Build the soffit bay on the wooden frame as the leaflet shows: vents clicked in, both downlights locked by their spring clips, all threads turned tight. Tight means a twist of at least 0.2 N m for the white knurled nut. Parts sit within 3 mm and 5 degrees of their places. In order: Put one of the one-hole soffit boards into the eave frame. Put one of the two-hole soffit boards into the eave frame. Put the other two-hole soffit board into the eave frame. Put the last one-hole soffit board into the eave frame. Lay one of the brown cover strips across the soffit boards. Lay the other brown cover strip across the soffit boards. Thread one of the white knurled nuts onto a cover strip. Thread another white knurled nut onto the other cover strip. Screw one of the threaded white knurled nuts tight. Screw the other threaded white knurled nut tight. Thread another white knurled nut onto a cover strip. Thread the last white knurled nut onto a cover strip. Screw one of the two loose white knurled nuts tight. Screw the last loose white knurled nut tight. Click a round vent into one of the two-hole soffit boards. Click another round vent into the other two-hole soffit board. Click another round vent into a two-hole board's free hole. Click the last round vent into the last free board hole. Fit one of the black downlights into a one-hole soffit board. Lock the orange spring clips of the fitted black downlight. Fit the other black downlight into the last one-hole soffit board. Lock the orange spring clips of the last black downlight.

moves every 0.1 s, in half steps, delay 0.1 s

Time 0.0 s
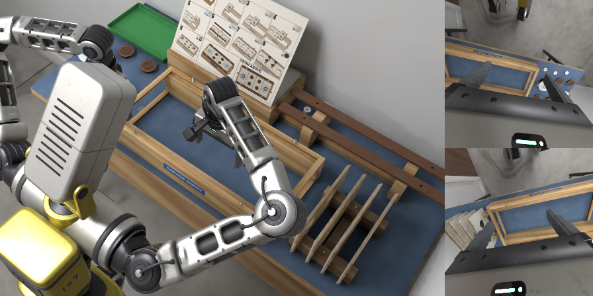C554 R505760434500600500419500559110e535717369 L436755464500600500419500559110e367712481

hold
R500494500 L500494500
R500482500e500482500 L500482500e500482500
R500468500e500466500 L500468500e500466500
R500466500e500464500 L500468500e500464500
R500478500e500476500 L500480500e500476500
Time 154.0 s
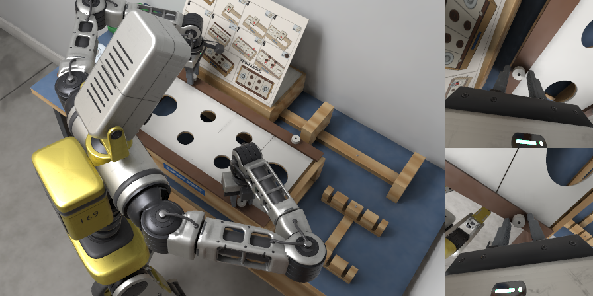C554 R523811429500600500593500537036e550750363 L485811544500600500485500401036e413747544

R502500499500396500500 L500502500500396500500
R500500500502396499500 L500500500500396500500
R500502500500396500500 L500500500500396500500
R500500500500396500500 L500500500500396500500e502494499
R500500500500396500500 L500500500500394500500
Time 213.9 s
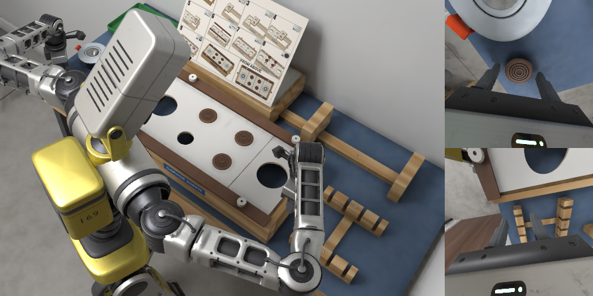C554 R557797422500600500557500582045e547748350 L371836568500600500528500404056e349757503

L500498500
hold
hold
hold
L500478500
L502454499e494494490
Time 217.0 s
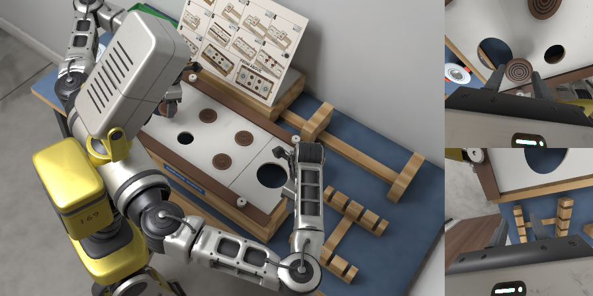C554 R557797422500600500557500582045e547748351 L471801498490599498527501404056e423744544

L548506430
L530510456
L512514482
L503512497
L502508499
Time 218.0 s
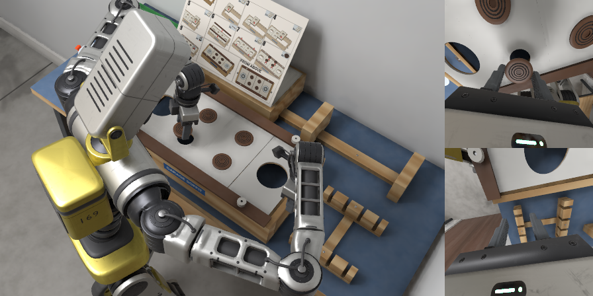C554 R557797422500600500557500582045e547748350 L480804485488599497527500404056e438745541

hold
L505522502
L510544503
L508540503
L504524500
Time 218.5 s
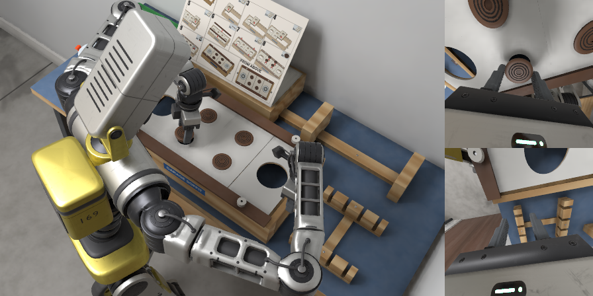C554 R557797422500600500557500582045e547748350 L481811486488599497527500404056e439748540

L504510500
L507504502501498497500
L503506503504498488500
L500508500506500478500
L500506500505500481500
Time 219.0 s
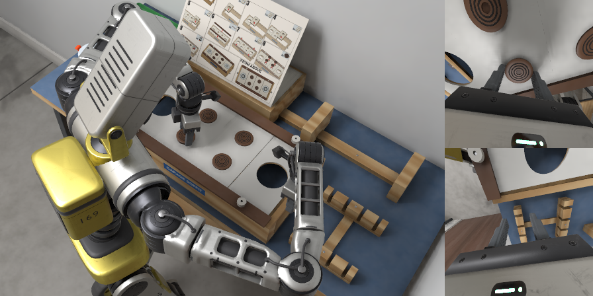C554 R557797422500600500557500582045e547748350 L482813486497600500528500404056e437750541

L500504500502500493500
hold
hold
L500500500
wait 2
L500506500
L500514500
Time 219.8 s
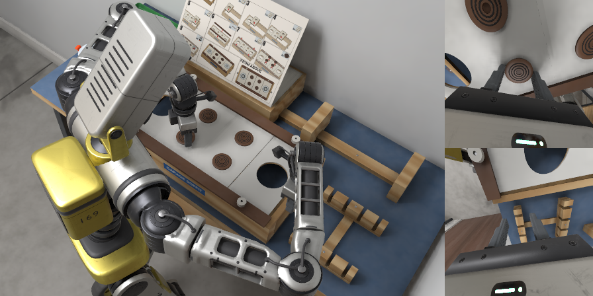C554 R557797422500600500557500582045e547748350 L481814486500600500528500404056e436750541

L500518500
L500524500
hold
hold
L500514500e506498498
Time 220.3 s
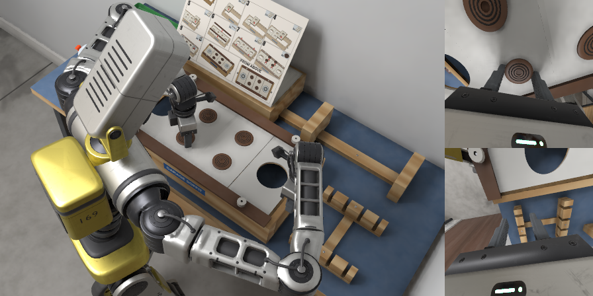C554 R557797421500600500557500582045e547748351 L481815486500600500528500404056e436751541

L500506500
L500500500
L500494500
L500492500
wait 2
L500492500500500500520
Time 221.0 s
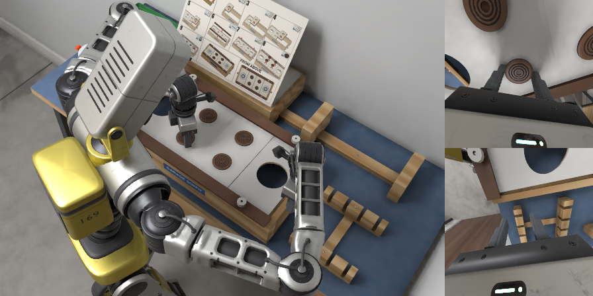C554 R557797422500600500557500582045e547748350 L481815486500600500528500404056e436750541

L500490500
L500490500
L500494500
L500480500
L495464504500502500500
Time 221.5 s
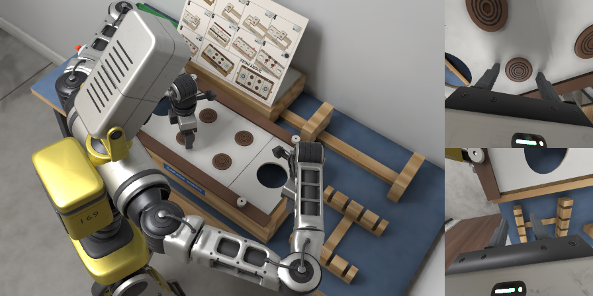C554 R557797422500600500557500582045e547748351 L482813486500600500528500404076e436748541

L483462524500508500500
L470470548500516500507
L453484572500522500500
L444496586500528500507
L439502592501530502500
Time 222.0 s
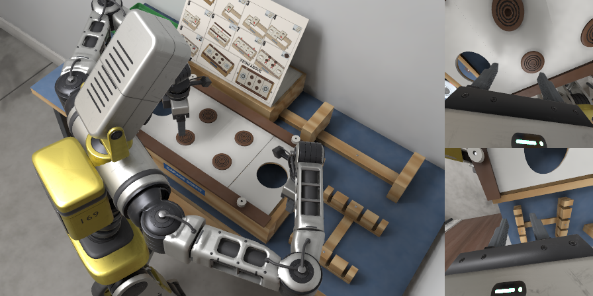C554 R557797422500600500557500582045e547748350 L474805498501600500515500401088e414746544

L437504591501530502504
L431504587501530502500
L424504581500532500505
L417504573500532500500
L412504567500532500504
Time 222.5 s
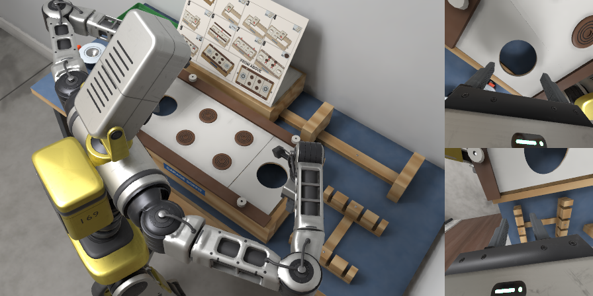C554 R557797422500600500557500582045e547748350 L455806521500600500486500401096e381749536

L409504564503532501500
L409504564503530501505e416510434
L411510563501530502500e427514434
L413520562500532500504
L422542554500532500500
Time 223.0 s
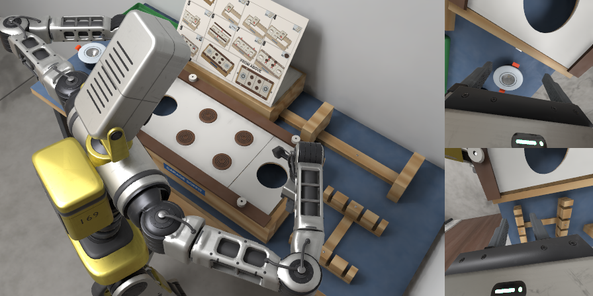C554 R557797422500600500557500582045e547748350 L431808539500600500459500409110e359751519

L435560543501528502500
L462556528501518502500
L484544513500508500500
L497528503500504500500
L500512500
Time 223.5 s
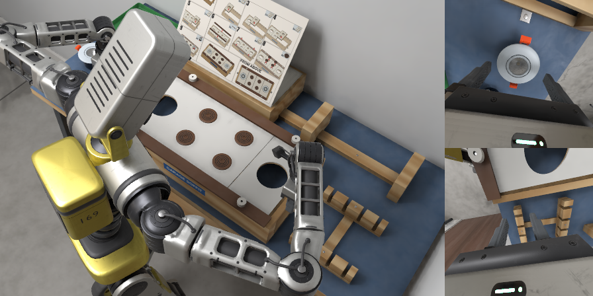C554 R557797422500600500557500582045e547748350 L419821547500600499443500418109e356750515

L500504500
hold
L500502500
hold
hold
hold
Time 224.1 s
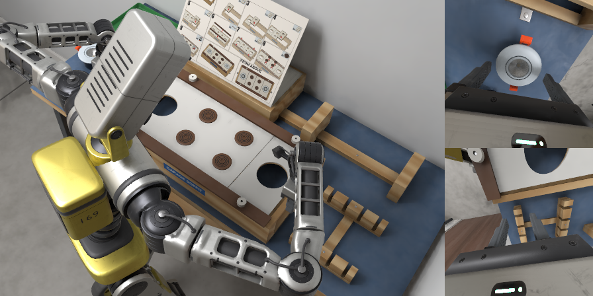C554 R557797422500600500557500582045e547748350 L419822547500600500443500418109e356750515

L500514500
L501530502e504506505
L499536503
L501530502
L499520498
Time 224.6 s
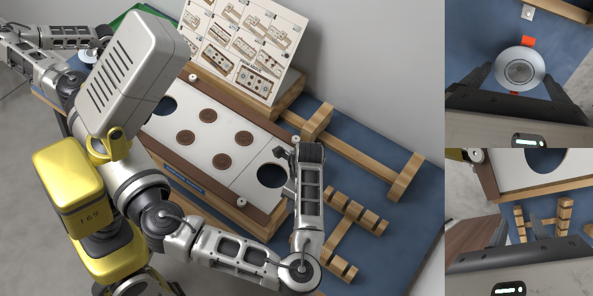C554 R557797422500600500557500582045e547748350 L419829547500600500443500418109e357751517

L500508500500500500476
hold
hold
L500498500
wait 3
L500478500
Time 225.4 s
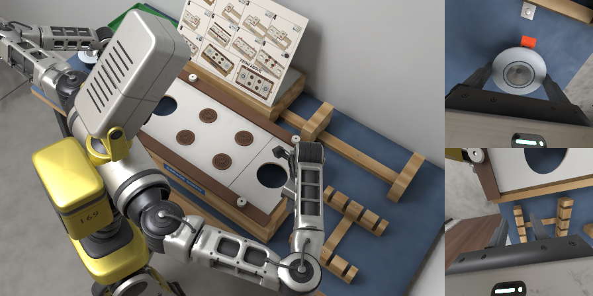C554 R557797422500600500557500582045e547748351 L419830547500600500443500418101e358751517

R497500503501500502503 L502454499500498500500
R485500517506500509500 L507428495500486500500
R468500534513500516508 L512414491500476500500e491508488
R455500550518500523500 L515416488500468500500
R447498562519500527504 L518426486500464500500
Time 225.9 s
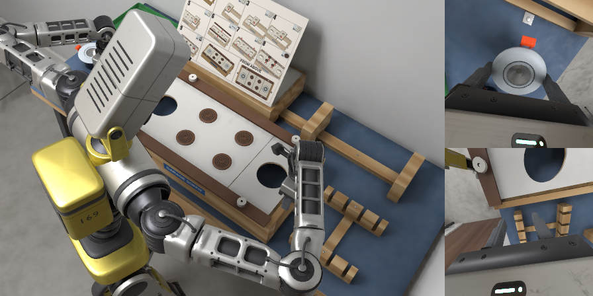C554 R552797427492599506557500582053e547749353 L420814546500600500454500411101e356751514

R442498566521502531500 L526438483500464500500
R442498566522502530505 L531448481500464500500
R442496566522502530500 L535460475500464500500
R442494566522500530505 L542470471500464500500
R444494565522500530500 L551482465500464500500
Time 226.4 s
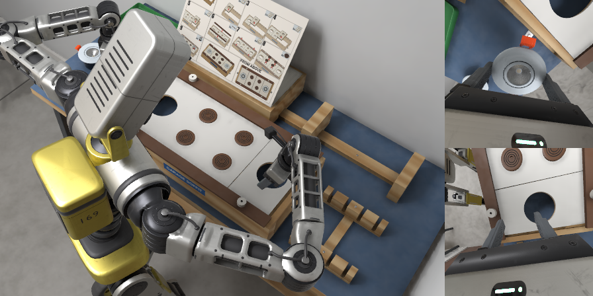C554 R537796444465590525558500582068e549755360 L428799540500600500486500401101e360751520

R443496563522502530505 L554490462500464500500
R443494563522502530500e502524527 L558496460500464500500
R444492565522502530505 L559498460500462500500
R446494564522502530500 L561500459500462500500
R445494562522500530505 L561500457499464498500
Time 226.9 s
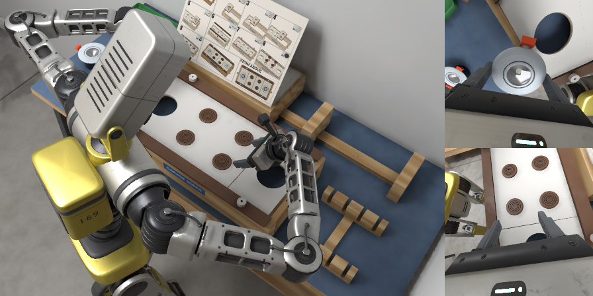C554 R521795462443571542559499581077e550763368 L443797530500600501521501402101e373749531

R445492562522500530500 L561498457499464498500
R445490562522502530504 L561498457500462500500
R446492564522502530500 L561500459500462500500
R447492562522502530505 L559500460499462498500e579486525
R447490562522502530500 L559498460499462498500e577482521
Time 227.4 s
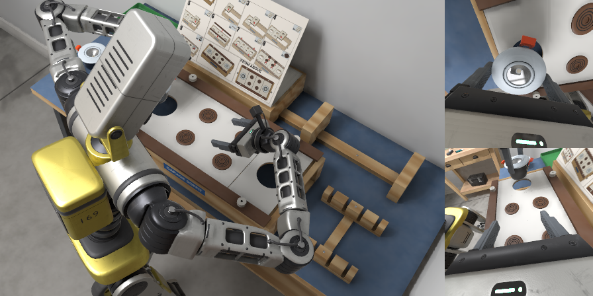C554 R506793479427542554559500581092e546776379 L460798518500600501553501415101e394746541

R447490562522502530505 L559498458500464500500
R443494563520502529500 L559502458500464500500
R441496564518502525500 L556504461500466500500
R447504551513500516500e466532545 L539510474499476498500
R460508535e479514534 L520514486499486498500
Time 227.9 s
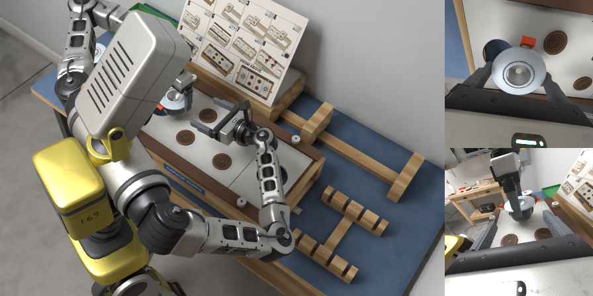C554 R491791496421512560560500580096e537791392 L475798508500600501577501436101e414744544

R477506518 L507512495
hold
hold
hold
hold
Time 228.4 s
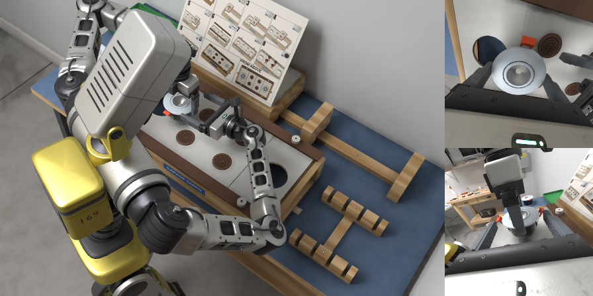C554 R487792499420510560560500580096e536791395 L477800507500600500580500439101e415744544

Re514478499
Re526458501
R500500500e529450504
Re526452505
Re523452508
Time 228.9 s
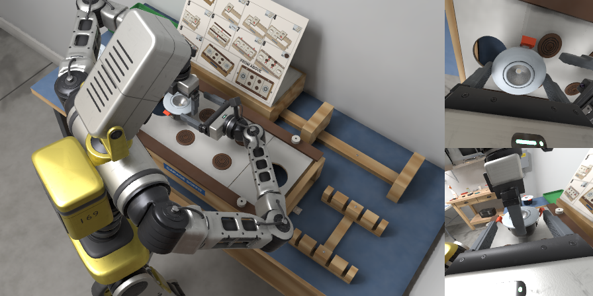C554 R487792499421511560560500580096e541782395 L477800507500600500579500439101e415744544

Re520452507
Re516454509
Re514454509
Re511456513
hold
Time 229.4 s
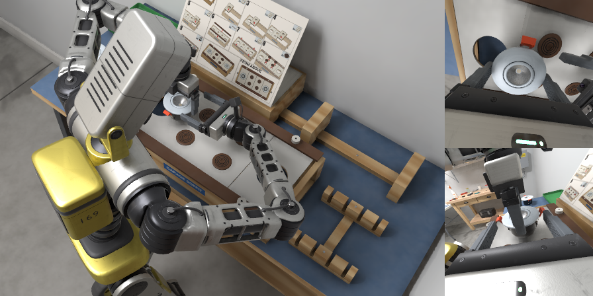C554 R487792499421511560560500580096e546769398 L477800507500600500579500439101e415744544

Re502486506
hold
hold
hold
R480508514 L500514500
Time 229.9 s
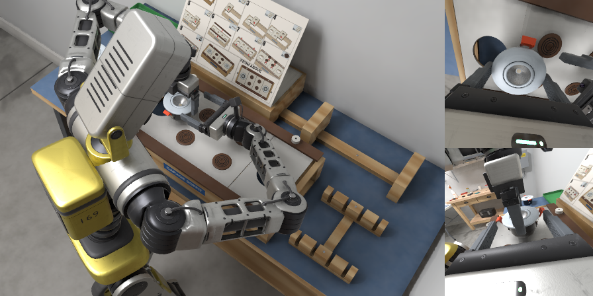C554 R487792499421511560560500580096e546767399 L477800507500600500579500439101e415744544

R462516528 L500528500
R454520535 L498528501
R457520532 L500516500
R473520519 L499506498
R491520506
